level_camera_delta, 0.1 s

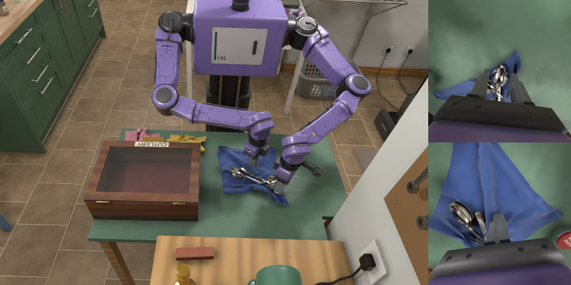R 186 901 734, 0 100 0, 62 0 79, 0. L 278 882 616, 0 100 0, -58 0 -81, 45. Base. Camera 931, 3 73 68, 100 -4 0

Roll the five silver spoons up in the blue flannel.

R500505500500500500500 L500507500500500500500 B500500500
